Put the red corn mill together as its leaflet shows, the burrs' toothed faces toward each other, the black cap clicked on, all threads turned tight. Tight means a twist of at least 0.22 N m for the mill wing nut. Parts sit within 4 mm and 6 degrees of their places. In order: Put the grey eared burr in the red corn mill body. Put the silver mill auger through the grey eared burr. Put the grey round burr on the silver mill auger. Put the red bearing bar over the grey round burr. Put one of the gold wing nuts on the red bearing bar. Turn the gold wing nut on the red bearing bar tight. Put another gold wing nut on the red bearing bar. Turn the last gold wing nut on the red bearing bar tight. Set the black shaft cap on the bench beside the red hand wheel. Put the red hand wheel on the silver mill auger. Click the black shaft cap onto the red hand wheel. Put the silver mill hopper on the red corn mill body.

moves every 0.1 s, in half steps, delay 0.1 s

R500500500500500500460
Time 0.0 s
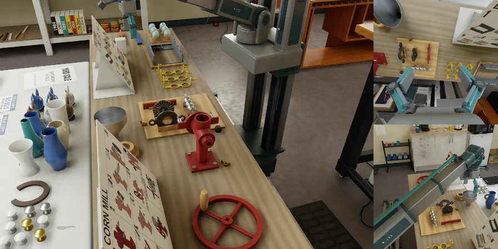C535 R445608561500600500462500592096e463561576

R507508493500500500460
R516520480500502500460
R531540460500504500500
R545558441500506500460
R555574427500506500460
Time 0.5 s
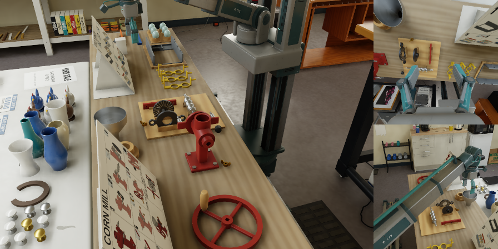C535 R448612558500600500463500593070e465564574

R562582420500506500467
R565584416500508500500
R566586415500508500500
R566586415500508500500
R566586415500508500500
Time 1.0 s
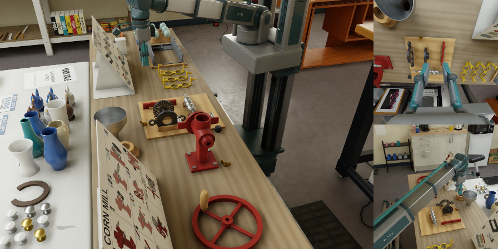C535 R460629541500600501468499595030e475578560

R566586415497508499500
R566584415497508499500
R563584417
R562580420500506500500
R553568431500506500500
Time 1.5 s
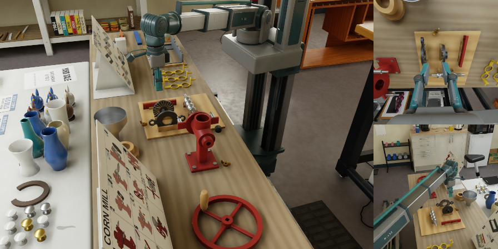C535 R474647524500600500473500596030e487593545

R543554445
R527534465
hold
hold
hold
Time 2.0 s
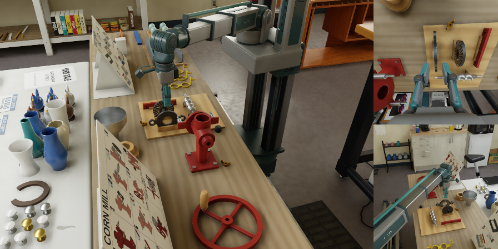C535 R481656514500600500475500597030e494602535

R500500500
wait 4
R500518500500502500500
R500536500
R500554500
R498558501499500498500
R498558501
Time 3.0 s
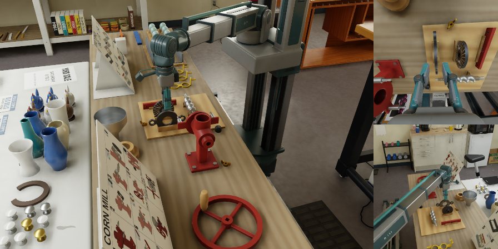C535 R481660514500600500476500597030e494606535

R498550501
R500536500
hold
hold
hold
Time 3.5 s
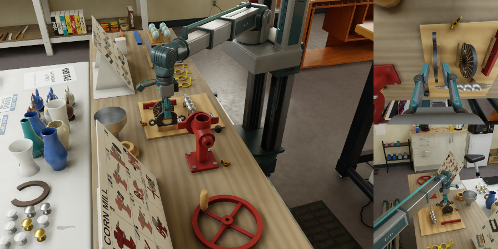C535 R480669515501600500476500597030e494614536

hold
R500500500500500500470
hold
hold
hold
hold
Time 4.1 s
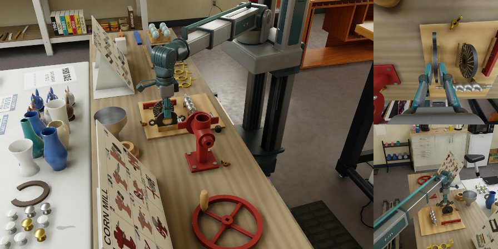C535 R481670515501600500476501597009e494614536

hold
hold
hold
R500488500
R500468500
R511442495
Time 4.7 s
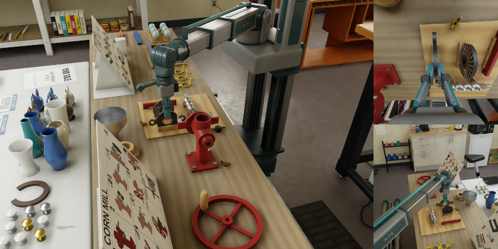C535 R481669515501600500476500597008e494614536

R531424489
R559418477
R587424464
R604438450501500502500
R606452439
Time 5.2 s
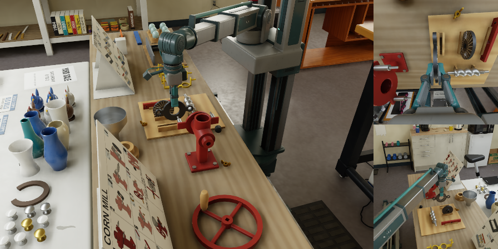C535 R490655510500600500476500597008e500603533

R591468435
R563480436
R534490451
R514494471
hold
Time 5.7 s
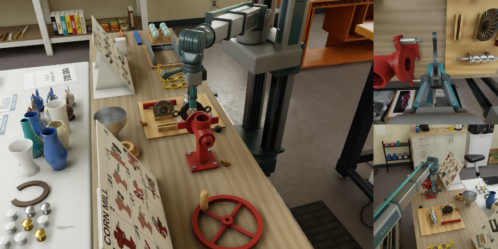C535 R505649499500600500476500597008e515597522

hold
hold
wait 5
R504498485497500499500
R508498473496500498500
R511498462
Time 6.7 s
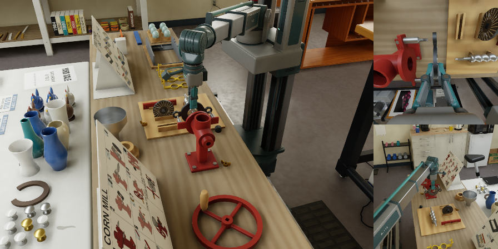C535 R505649497500600500476500597008e515597520

R511498462
R508498466
R509498470
R507498474
R507498478
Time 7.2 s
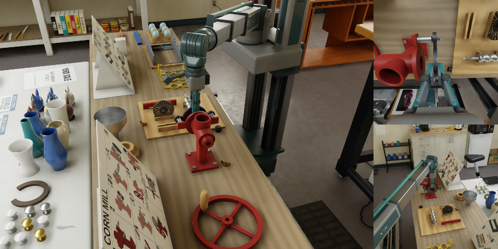C535 R507649490501600499476502597008e516597514

R505498482
hold
hold
hold
R500500500500500500510
R500500500500500500505
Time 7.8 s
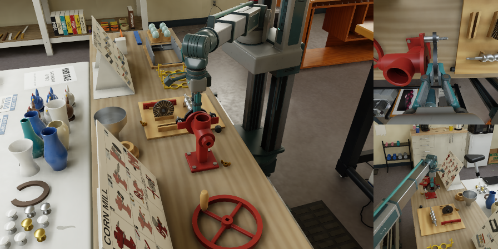C535 R508649487501600498476502597008e517596511

hold
hold
hold
hold
R499496503
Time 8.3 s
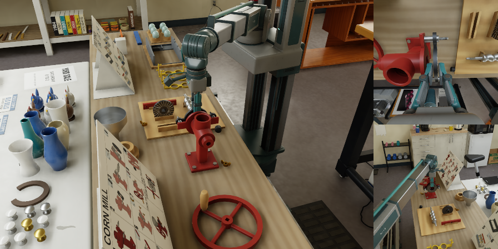C535 R508649487501600498476502597013e517596511

R499480503
R499460503500498500500
R497444507500488500500
R496442512500476500500
R494460523500454500500
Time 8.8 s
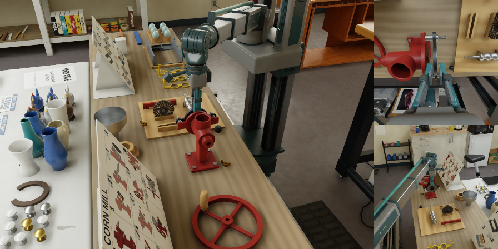C535 R508645487501600498475502597013e517592511

R492482532501436502500
R491506537501422502500
R489522538501416502500
R492534534501414502500
R491542530501412502500
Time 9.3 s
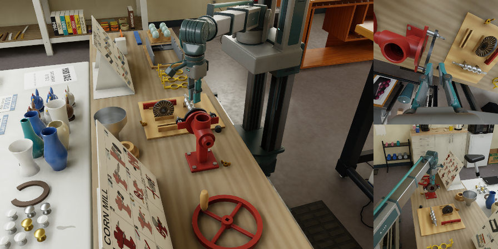C535 R507640493501600499441501581013e516589517

R494548523501412502500
R494554516500412500500
R498558508500412500500
R500560500500412500500
R504556488500418500500
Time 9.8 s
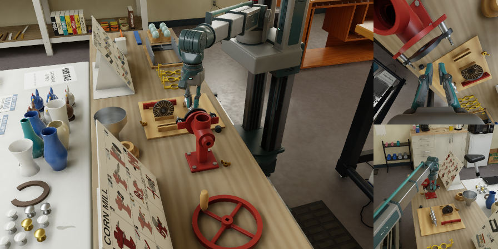C535 R505650498501600500403501525013e515598521

R508550476501426502500
R510536465500446500500
R513522458498466501500
R511510459
R509504463500494500500
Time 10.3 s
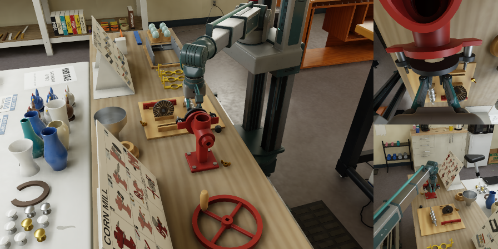C535 R506659494500600500402500480013e516606516

R508500468
R507500471
R506500479
hold
hold
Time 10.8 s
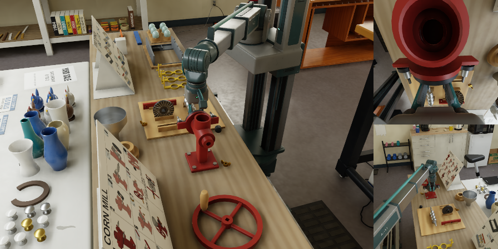C535 R508660487500600500403500475013e517606510

hold
R494492521500500500539
R489488545
R485486582
R484492609
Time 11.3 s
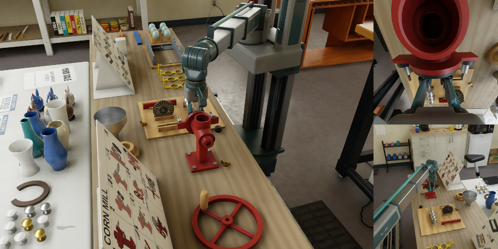C535 R507659490500600500403500475020e517605512

R485504630
R485514640
R487522643
R489526642
R490528641
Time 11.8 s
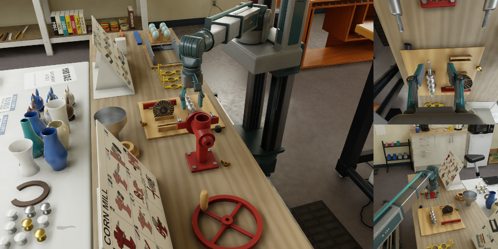C535 R504661517500600500403500475052e515606536

R489530639
R490530636
R490528629
R491522606
R495516580
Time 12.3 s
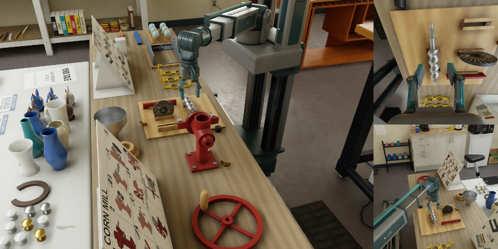C535 R502667545500600500403500475052e515612564

R497510545
hold
R500502507
hold
hold
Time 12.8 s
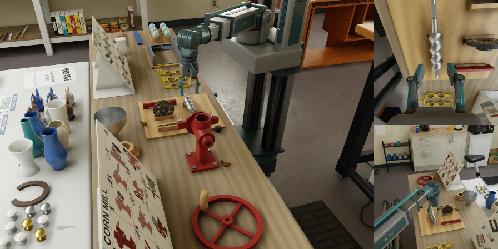C535 R502668553500600500403500475052e516614574

R500500500
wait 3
R500516500
R498532501
R498548501
R497552499
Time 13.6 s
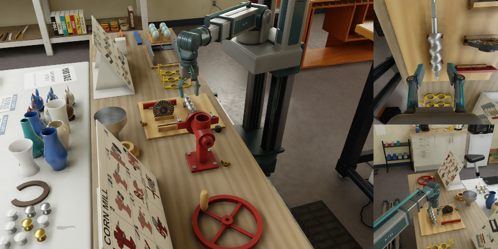C535 R502671553500600500403500475052e516616574

R497550499
R497546499
R500530500
R500516500
hold
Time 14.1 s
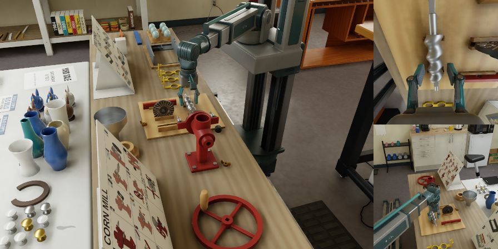C535 R501680553500600500403500475052e515624574

hold
R500500500501500502460
R500500500501500502460
R500500500500500500460
R500500500500500500460
R500500500498500501465
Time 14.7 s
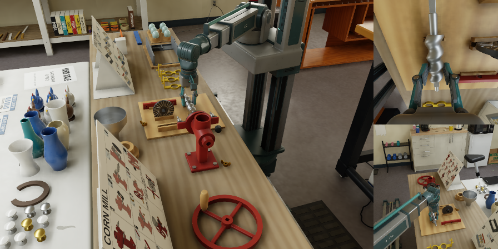C535 R502681553500600500403500475035e516624573

hold
R500496500
R500482500500500500500
R499462498
R497434485
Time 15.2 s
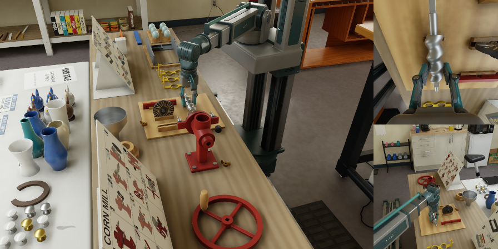C535 R501680553499600500403499475035e516624574

R495418467
R492410438
R491416415
R489428397
R490442387
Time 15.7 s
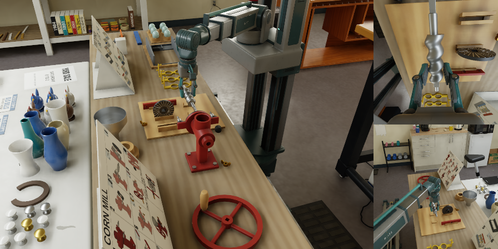C535 R500664543499600500403499475035e514611566

R494454386
R500464392
R505476413
R507486435
R507492464
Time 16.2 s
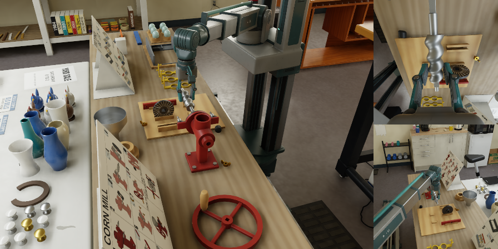C535 R499656521499600501403500475035e512603544

hold
R502496496
hold
R500498500497500499500
hold
hold
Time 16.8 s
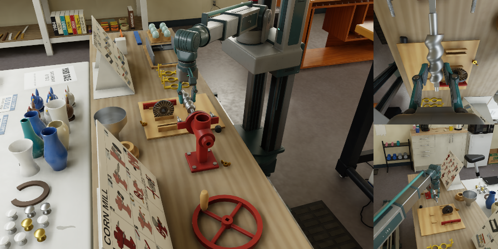C535 R500656518499600500403499475035e512603540

hold
hold
R506494479
R512494456
R518494430
R524496417502500499500
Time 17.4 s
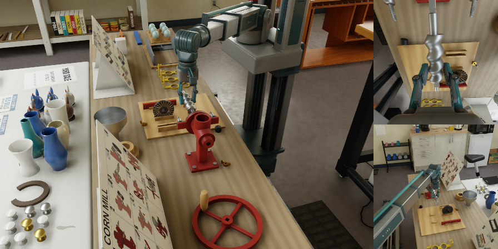C535 R501656516499600500403499475035e512603538

R524496410
R526496409499500498500
R522496418
R520496429
R514496445
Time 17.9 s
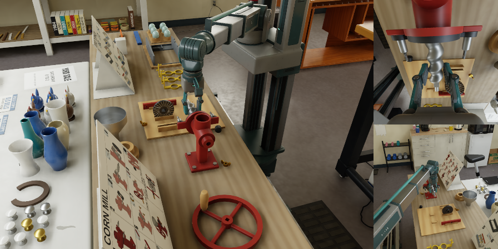C535 R505656498500600500403500475035e515603520

R512496456
R510496465
R511496469
R507496478
R502496489
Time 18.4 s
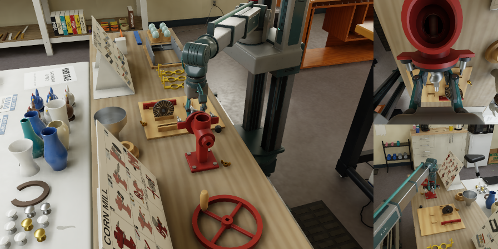C535 R508656488500600500403500475035e517602511

hold
hold
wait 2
R500500500500500500511
hold
hold
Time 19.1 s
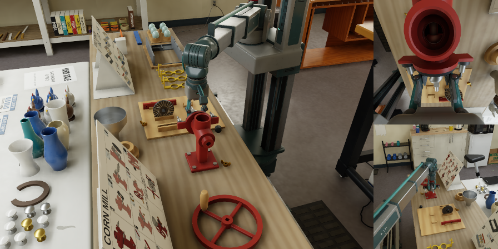C535 R508656487500600500403500475036e517603510

hold
hold
hold
R498500508
R494500521
R491502537
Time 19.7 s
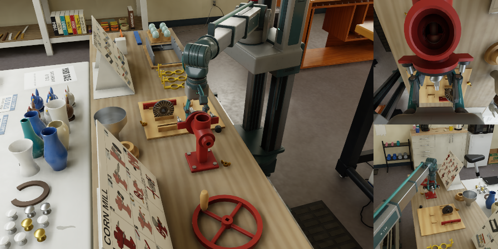C535 R508656487500600500403500475046e517603510

R487502552
R486504555
R487502549
R492502534
R494500521
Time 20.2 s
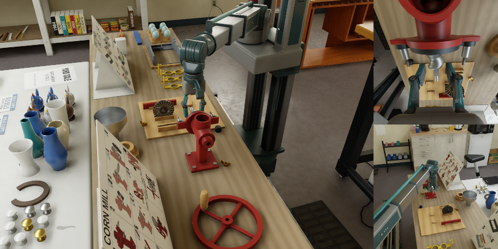C535 R506657497500600500403500475046e516603519

hold
R499500503
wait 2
R500500500500500500460
R500500500500500500460
R500500500500500500460
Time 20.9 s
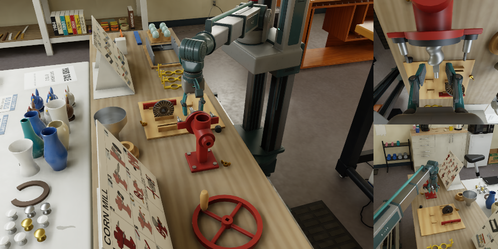C535 R505657499500600500403500475045e515603521

R500500500500500500460
hold
hold
hold
hold
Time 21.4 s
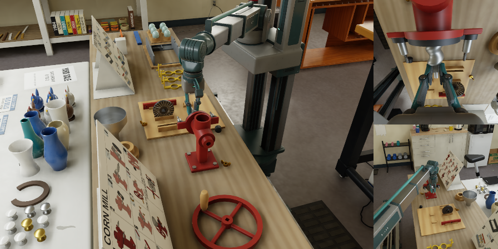C535 R505657499500600500403500475014e515603521

R503500493
R505500482
R509500470
R508500466
R508500466
R509502467
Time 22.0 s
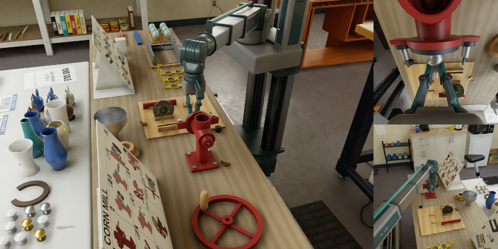C535 R506657495500600500403500476014e516603518

R510502465
R511502462
R509502467
hold
R503502491
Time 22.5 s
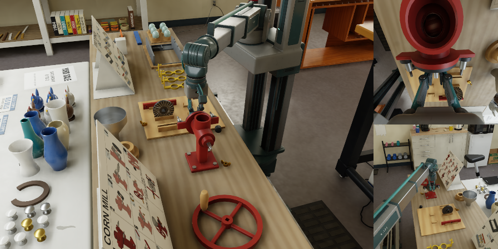C535 R508656488500600501403500475014e517603511

hold
hold
R502502499499500498532
hold
hold
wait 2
